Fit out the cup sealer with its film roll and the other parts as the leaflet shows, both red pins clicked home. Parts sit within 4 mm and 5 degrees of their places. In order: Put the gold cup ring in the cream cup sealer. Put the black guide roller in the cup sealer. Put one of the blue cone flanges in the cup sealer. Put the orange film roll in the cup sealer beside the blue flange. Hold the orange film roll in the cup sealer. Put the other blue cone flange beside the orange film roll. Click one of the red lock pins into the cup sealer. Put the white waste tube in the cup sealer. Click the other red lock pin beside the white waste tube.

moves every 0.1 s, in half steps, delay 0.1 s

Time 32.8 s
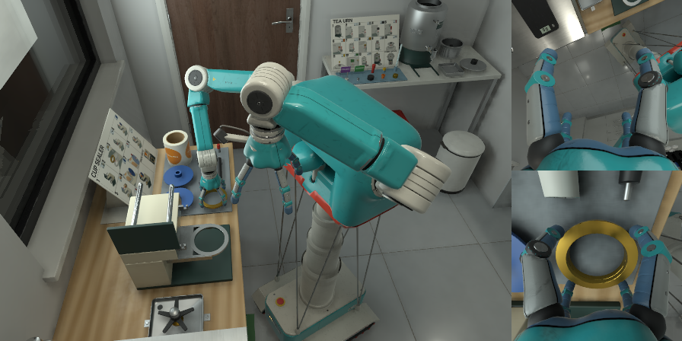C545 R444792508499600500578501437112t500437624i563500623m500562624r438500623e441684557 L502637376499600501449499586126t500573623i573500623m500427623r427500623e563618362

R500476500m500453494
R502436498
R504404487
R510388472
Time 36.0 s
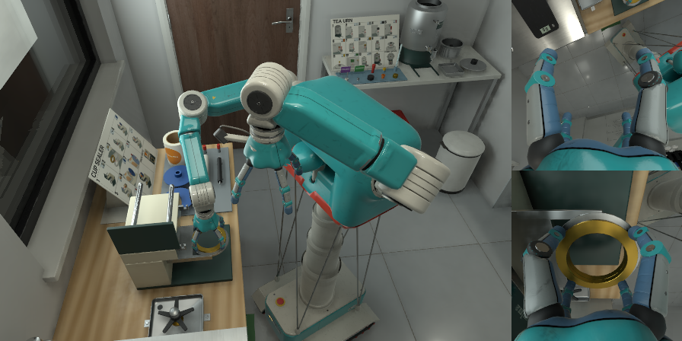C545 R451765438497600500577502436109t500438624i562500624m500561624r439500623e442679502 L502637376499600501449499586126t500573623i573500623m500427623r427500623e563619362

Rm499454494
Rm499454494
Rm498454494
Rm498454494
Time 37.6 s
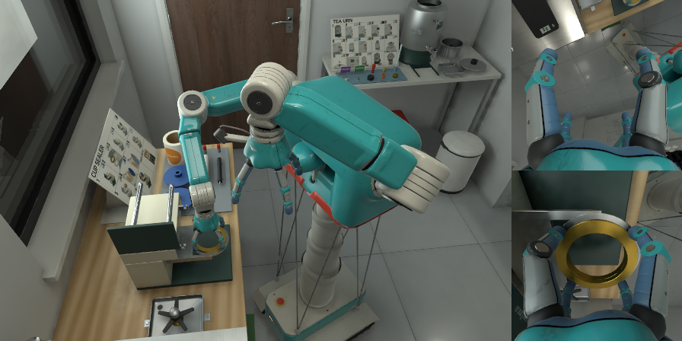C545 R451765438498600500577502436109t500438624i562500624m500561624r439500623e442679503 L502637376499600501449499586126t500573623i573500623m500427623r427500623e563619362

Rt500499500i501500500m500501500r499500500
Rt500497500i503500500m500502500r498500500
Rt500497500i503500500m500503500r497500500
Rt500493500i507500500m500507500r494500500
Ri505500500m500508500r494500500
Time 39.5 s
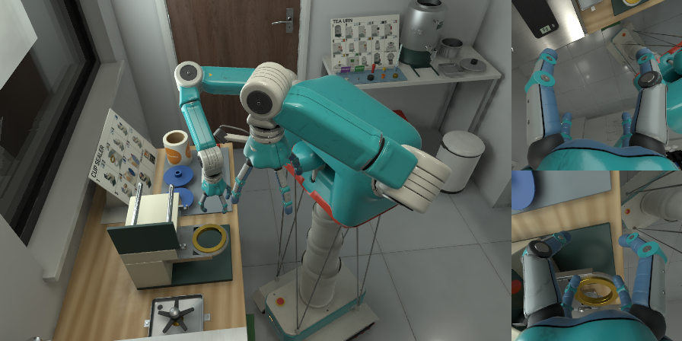C545 R454758473497600499560501420085t500448623i546500623m500545623r455500623e437668530 L502637376499600501449499586126t500573623i573500623m500427623r427500623e563618362

R489512621500556498500t500508500i488500500m500488500r512500500
R487514622500560498500t500509500i488500500m500489500r511500500
R487516622500562498500t500510500i495500500m500495500r505500500
R487518622500564500500t500512500i495500500m500496500r504500500
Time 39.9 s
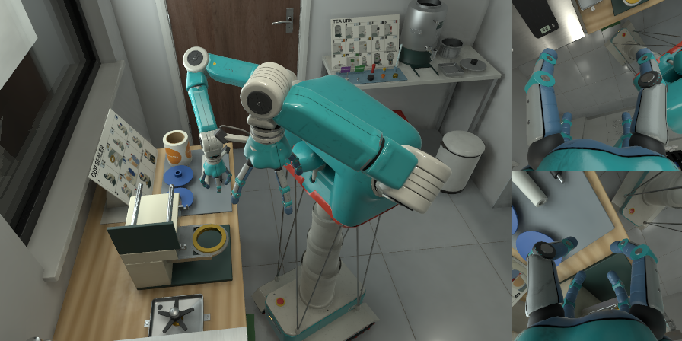C545 R452761499498600500522501402061t500458623i533500623m500532623r468500623e441668556 L502637376499600501449499586126t500573623i573500623m500427623r427500623e563618362

R487518622502564500500i499500500m500499500r501500500
R487518622502564498500t500506499i487500497m500487497r512500497
R487518620500562500500t500503500i498500500m500499500r501500500
R485520618500562500500t500507498i491500497m500492497r508500497
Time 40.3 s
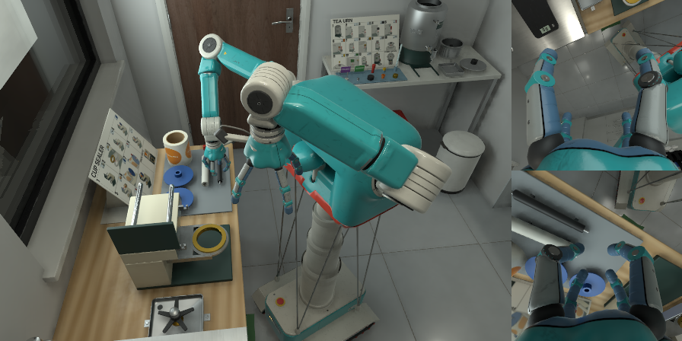C545 R450766526499600501474501403045t500468623i526500622m500526622r474500622e454666579 L502637376499600501449499586126t500573623i573500623m500427623r427500623e563618362

R486526614500558500500t500502500i504500501m500504501r496500501
R490542591500544500500
R492558564500530500500
R496558535e479524485
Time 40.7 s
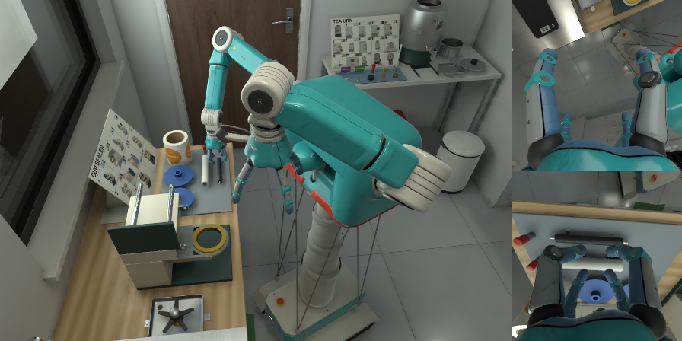C545 R448774548499600500440500420043t500471623i528500623m500527623r473500623e466664590 L502637377499600501449499586126t500573623i573500623m500427623r427500623e563618362

R499546516500504500500e474520480
R499524504e484514486
hold
Rm500501500
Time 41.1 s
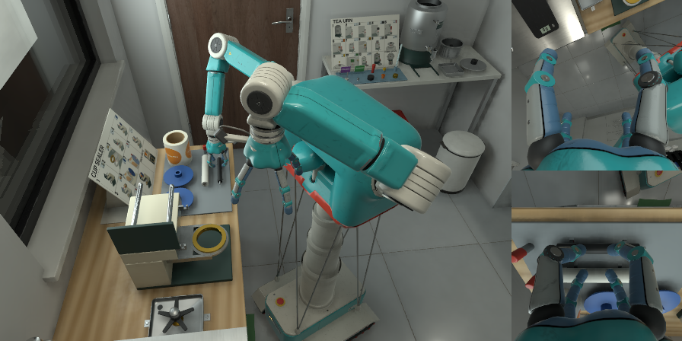C545 R447783551500600500437500423045t500471623i529500623m500528623r471500623e462668588 L502637376499600501449499586126t500573623i573500623m500427623r427500623e563618362

hold
hold
hold
R502514500
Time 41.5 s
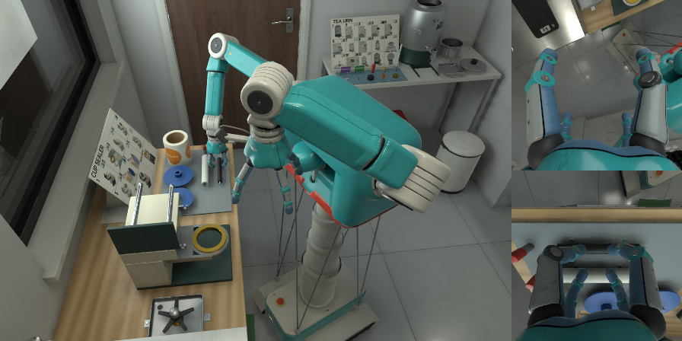C545 R447783551500600500437500422045t500471623i529500623m500529623r471500623e462668588 L502637376499600501449499586126t500573623i573500623m500427623r427500623e563618362

R502528498
R502532498
R500530498
R502526498498500498500
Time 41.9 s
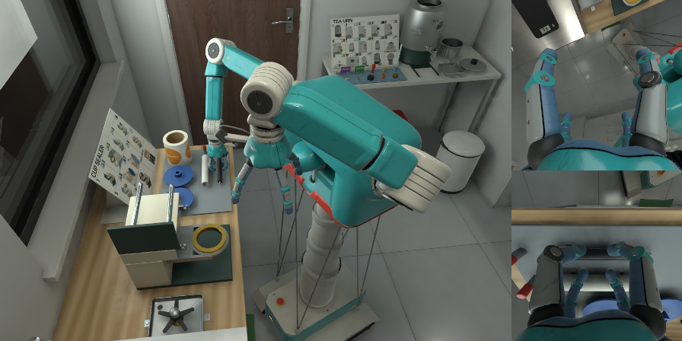C545 R447789551500600501437500422045t500471623i529500623m500529623r471500623e459672586 L502637376499600501449499586126t500573623i573500623m500427623r427500623e563618362

R502522500
R500512502
R500504500
hold
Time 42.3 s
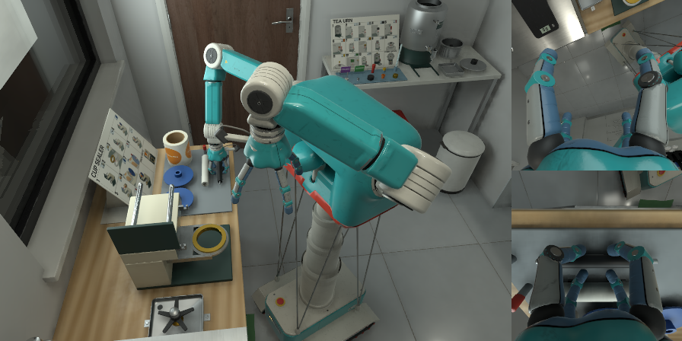C545 R447793550500600500437500422045t500471623i529500623m500529623r471500623e457675584 L502637376499600501449499586126t500573623i573500623m500427623r427500623e563618362

hold
Rt500504500i496500500m500496500r504500500
Ri495500500m500495500
Rt500504500i495500500r504500500
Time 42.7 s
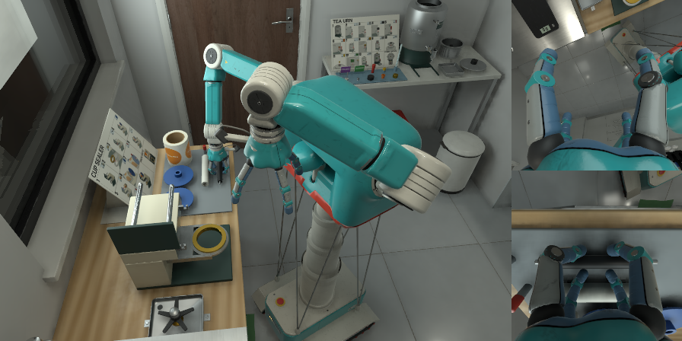C545 R447793550500600500437500422042t500473623i527500623m500528623r473500623e457676584 L502637376499600501449499586126t500573623i573500623m500427623r427500623e563618362

Rt500504500i495500500m500495500r504500500
Rt500504500i495500500m500495500r504500500
Rt500504500i495500500m500495500r504500500
Rt500504500i495500500m500495500r504500500
